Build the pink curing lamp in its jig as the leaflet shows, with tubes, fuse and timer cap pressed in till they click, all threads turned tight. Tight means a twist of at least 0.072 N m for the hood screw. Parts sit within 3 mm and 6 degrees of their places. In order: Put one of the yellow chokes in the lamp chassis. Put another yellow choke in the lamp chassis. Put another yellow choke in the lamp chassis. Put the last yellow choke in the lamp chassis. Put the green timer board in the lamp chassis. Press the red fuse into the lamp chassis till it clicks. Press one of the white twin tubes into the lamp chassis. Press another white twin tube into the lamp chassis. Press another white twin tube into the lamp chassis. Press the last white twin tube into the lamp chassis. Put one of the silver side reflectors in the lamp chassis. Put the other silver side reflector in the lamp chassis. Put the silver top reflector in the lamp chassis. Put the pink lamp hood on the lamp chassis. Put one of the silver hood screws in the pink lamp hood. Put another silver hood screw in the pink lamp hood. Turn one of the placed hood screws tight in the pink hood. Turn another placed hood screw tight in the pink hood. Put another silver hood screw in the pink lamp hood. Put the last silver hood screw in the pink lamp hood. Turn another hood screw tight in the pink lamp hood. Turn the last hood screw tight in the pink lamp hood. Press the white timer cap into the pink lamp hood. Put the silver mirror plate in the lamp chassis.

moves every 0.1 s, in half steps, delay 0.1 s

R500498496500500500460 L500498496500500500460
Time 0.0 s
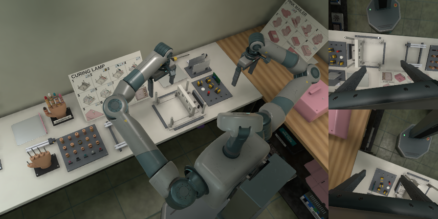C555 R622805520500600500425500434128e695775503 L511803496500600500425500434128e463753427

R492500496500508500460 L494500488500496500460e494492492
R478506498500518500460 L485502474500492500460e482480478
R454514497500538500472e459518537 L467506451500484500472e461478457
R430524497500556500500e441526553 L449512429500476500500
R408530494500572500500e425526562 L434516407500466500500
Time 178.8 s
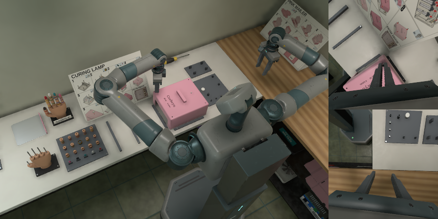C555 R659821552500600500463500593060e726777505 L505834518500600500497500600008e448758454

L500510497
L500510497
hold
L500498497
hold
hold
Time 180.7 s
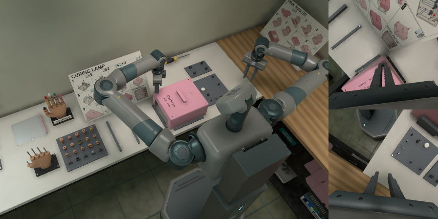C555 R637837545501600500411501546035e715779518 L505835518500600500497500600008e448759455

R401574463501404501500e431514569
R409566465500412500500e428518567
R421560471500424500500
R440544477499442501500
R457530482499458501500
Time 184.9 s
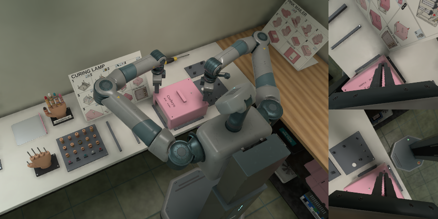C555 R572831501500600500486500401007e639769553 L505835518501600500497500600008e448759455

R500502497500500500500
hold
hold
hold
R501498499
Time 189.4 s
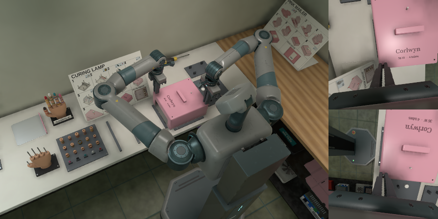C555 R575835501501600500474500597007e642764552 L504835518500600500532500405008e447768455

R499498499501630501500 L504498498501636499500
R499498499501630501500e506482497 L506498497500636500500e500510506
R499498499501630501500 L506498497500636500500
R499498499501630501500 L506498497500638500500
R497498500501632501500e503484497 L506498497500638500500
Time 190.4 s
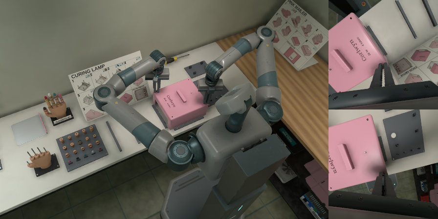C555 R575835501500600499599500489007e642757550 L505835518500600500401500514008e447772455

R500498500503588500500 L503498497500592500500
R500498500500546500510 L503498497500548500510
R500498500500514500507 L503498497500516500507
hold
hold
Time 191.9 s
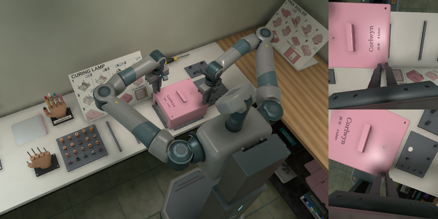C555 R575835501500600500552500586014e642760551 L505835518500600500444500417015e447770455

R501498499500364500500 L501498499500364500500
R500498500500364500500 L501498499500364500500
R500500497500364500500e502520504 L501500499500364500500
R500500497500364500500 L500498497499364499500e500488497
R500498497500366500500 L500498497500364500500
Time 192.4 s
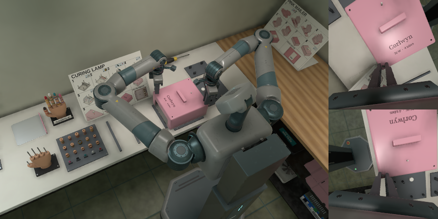C555 R575835501500600500454500589014e642764552 L505836518500600500541500409015e447768455

R500498497500366500500 L500496497500364500500
R501498499500364500500e499518501 L501498499500366500500
R501498499500364500500 L501498499500366500500
R501498499500364500500 L500498497500364500500
R500500497500364500500e499516501 L500498497500364500500
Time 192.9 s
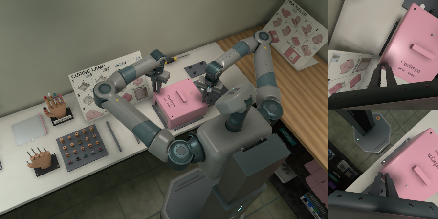C555 R575835501500600500402500519014e642768552 L505835518500600500597500477015e447765455

R500500497500364500500 L501498499500364500500
R500498497500364500500 L501498499500364500500
R500498497500364500500e499518501 L501498499500364500500e501484499
R501498499500364500500 L500500497500364500500
R501498499501366501500 L500498497500366500500
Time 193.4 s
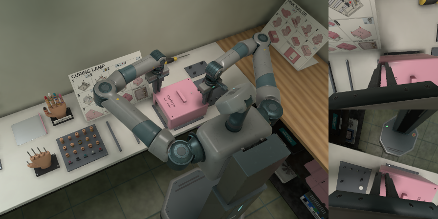C555 R575835501500600500440500420014e641771553 L505836518501600500563500577015e447762455

R501498499501366501500e500514500 L501498499500366500500
R500500497500364500500 L501498499500364500500
R499498499501364499500 L501498499500364500500
R500500497500372500500 L500498497500372500500e506486503
R501498499500410500500 L500498497499410499500
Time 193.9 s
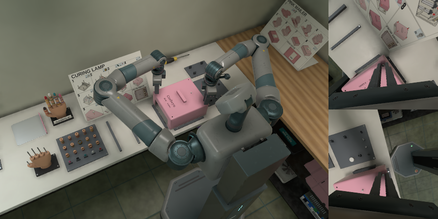C555 R575835501500600500526500403014e640775553 L505835518500600501479500598015e448759455

R501498499500452500500 L500498497500452500500
R501498499
R500498497501498501486 L501498499500498500485
hold
hold
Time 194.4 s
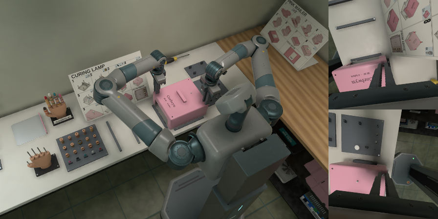C555 R575835501500600500545500411007e641776553 L505835518501600500459500591007e448758454

R500498500500500500500
hold
hold
hold
R500498500500546500500e501494499 L501500499500544500500
R500498500500590500500 L501500499500590500500
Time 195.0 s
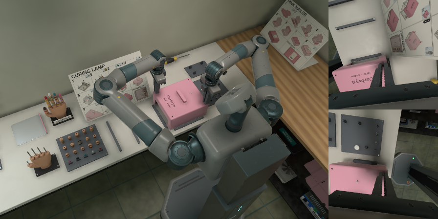C555 R575835501500600500541500409007e641775553 L505835518500600500464500593007e448758455

R501498499500626500500e504484498 L501500499500624500500
R501498499500634500500 L501500499501634499500
R501498499500636500500 L501500499501636499500
R501498499500636500500e501484499 L501500499501636499500e497516500
R500498497500636500500 L500500500503636500500
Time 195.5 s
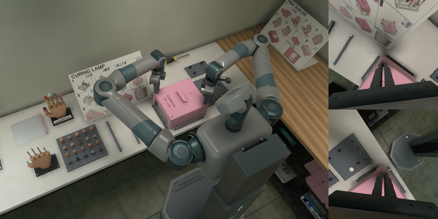C555 R575835501500600500457500410007e641772553 L505835517500600500547500588007e448762455

R500498497500636500500 L500500500503636500500
R500498497500634500500e501484499 L501500501503636500500
R500498497500636500500 L503500500501636499500
R500498497500636500500 L503500500501636499500
R500498497500636500500e503484497 L503498500501636499500e499514504
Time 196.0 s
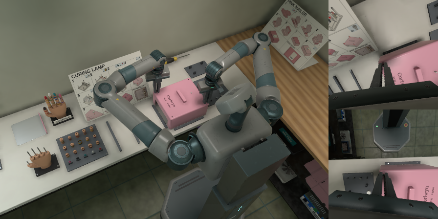C555 R575835501500600500400500499007e641769553 L505835518500600500600500497007e447765455

R500498497499636501500 L503498500501638499500
R500498497499636501500 L504498498501638499500
R499498499501636501500e501486499 L504498498501636499500
R499498499501634501500 L504498498501636499500
R499498499501634501500e500482497 L504498498500636500500e502512504
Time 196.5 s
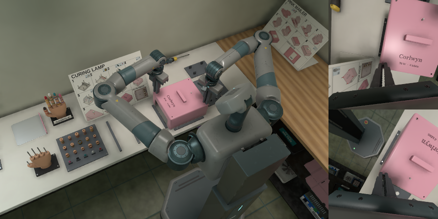C555 R575835501500600500438500579007e642765552 L504835518500600500559500419007e447768455

R499498499501636501500 L504498498500638500500
R499498499501636501500 L506498497500636500500
R497498500501636501500e504482498 L506498497501636499500
R497498500501636501500 L506498497500636497500e500508500
R497498500501636501500 L506498497499638499500
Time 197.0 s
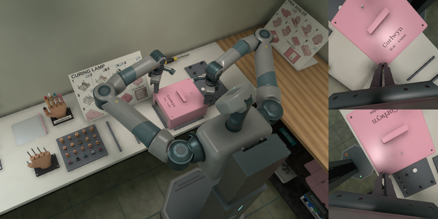C555 R575835501501600500534500594007e642761551 L504835518500600501463501407007e447770455

R497498500501636501500 L504498496499638499500
R497498500501636501500e501484499 L504498496500638500500
R497498500501636501500 L504498496500636500500
R497498500501636501500 L504498496500636500500
R499498501501636501500e501484496 L504498496500636500500
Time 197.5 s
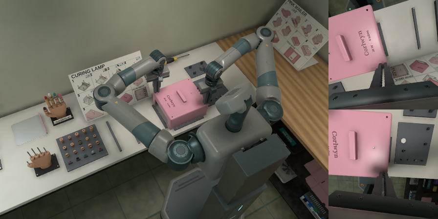C555 R575835501500600499598500520007e642758551 L504835518500600501401500483007e447771455

R499498501503628500500 L504498496500630500500
R500498500503590500500 L503498497500592500500
R500498500501548499510 L503500497499548499510
R500498500500516500508 L503500497499516499508
hold
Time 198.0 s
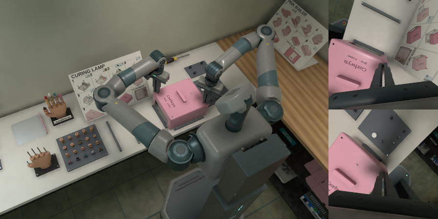C555 R575835501500600500588500452015e642755550 L505836518501600500414500551017e447773456

hold
R500500497500492500500 L500498497500492500500
R500500497500454500500 L500498497500454500500
R500498497500410500500e500512503 L500498497500412500500e501492501
R501498499501378501500 L501498499500380500500
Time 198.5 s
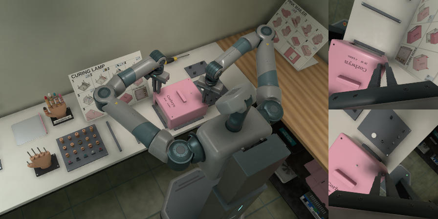C555 R575836501500600500593500464015e642757551 L505836518501600500408501539015e447773455

R501498499501368501500 L501496499500368500500
R501500499500366500500e502518504 L500498497500364500500
R501498499500364500500 L500498497500364500500
R500498497500364500500 L500498497500364500500
R500498497500364500500e500518503 L501498499499364499500e501490501
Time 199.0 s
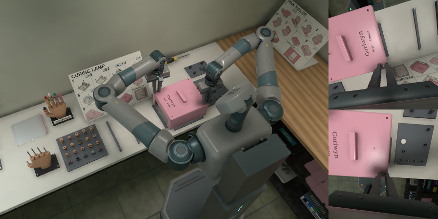C555 R575835501500600500575500566015e642760551 L505836518500600500422500437015e447771455

R500500497500364500500 L501498499499364499500
R501498499500364500500 L500498500500364500500
R500498497500364500500e502516504 L500498497500364500500
R501498499500364500500 L500498497500364500500
R501500499500364500500 L500498497500366500500
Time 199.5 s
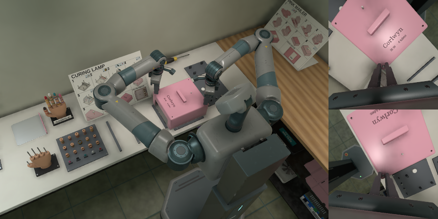C555 R575835501500600500493500600015e642763552 L505836518500600500503500400015e447768455

R500500497500364500500e502518504 L501498499500366500500
R500498497500366500500 L501498499500364500500
R500498497500366500500 L501498499500364500500e501484499
R501498499500364500500 L500498497500364500500
R501498499500364500500e503518503 L501498499500364500500
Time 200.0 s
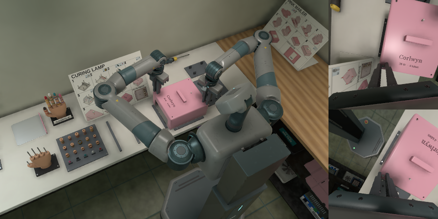C555 R575836501500600500412500548015e641767552 L505836518500600500586500449015e447766455

R501498499500364500500 L501498499500364500500
R500500497500364500500 L501498499500364500500
R500500497500364500500e500518503 L500498497500364500500
R499500499500364500500 L500498497500364500500
R500498500500366500500 L500498497500366500500
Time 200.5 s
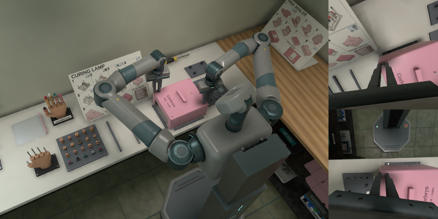C555 R575836501500600500419500441015e641770553 L505836518500600500583500555015e447763455

R501498499500366500500e501516501 L501498499500366500500
R501498499500364500500 L501498499500364500500e503486500
R500498497501364501500 L501498499500364500500
R500498497501364501500 L500498497500364500500
R500498497500372500500e499516501 L500500497500372500500
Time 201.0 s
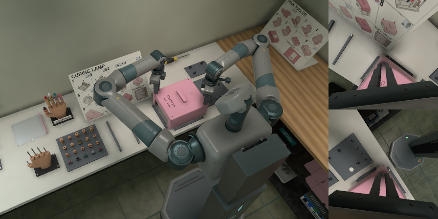C555 R575835501500600500507500400015e641774553 L505836518500600500497500600015e448760455

R501500499500410500500 L501498499500410500500
R500498497500452500500 L501498499500452500500
hold
R500498497500498500485 L500498497500498500485
hold
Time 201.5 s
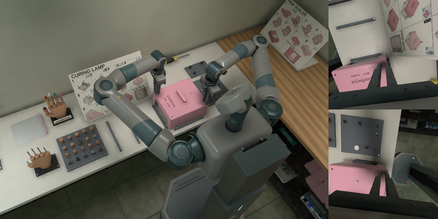C555 R575835501500600500546500411008e641775553 L505836518500600500458500591011e448759455

hold
hold
hold
hold
hold
